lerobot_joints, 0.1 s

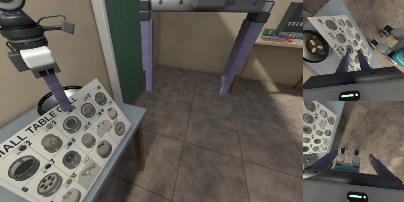R joints 138 16 -99 86 -45 98 -110, 369 -37 419, 0 0 -100, 0 -100 0, 128. L joints 127 58 -106 103 112 -100 4, 419 299 304, 0 0 -100, -66 -75 0, 33. Torso joints 332. Base. Camera 153 8 552, 77 8 -63, 10 -99 0
{"right_j1.pos": 138.0, "right_j2.pos": 16.0, "right_j3.pos": -99.1, "right_j4.pos": 86.1, "right_j5.pos": -44.5, "right_j6.pos": 98.3, "right_j7.pos": -110.3, "right_grip.pos": 100, "left_j1.pos": 126.5, "left_j2.pos": 57.8, "left_j3.pos": -106.1, "left_j4.pos": 103.4, "left_j5.pos": 112.0, "left_j6.pos": -100.4, "left_j7.pos": 3.6, "left_grip.pos": 26, "t1.pos": 331.8, "forward.pos": 0.0, "left.pos": 0.0, "turn_left.pos": 0.0}

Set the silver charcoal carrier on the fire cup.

{"right_j1.pos": 138.0, "right_j2.pos": 15.8, "right_j3.pos": -99.1, "right_j4.pos": 85.9, "right_j5.pos": -44.5, "right_j6.pos": 98.3, "right_j7.pos": -110.3, "right_grip.pos": 100, "left_j1.pos": 126.6, "left_j2.pos": 58.1, "left_j3.pos": -106.1, "left_j4.pos": 103.6, "left_j5.pos": 112.0, "left_j6.pos": -100.4, "left_j7.pos": 3.5, "left_grip.pos": 26, "t1.pos": 331.8, "forward.pos": -6.2, "left.pos": 0.0, "turn_left.pos": 0.0}
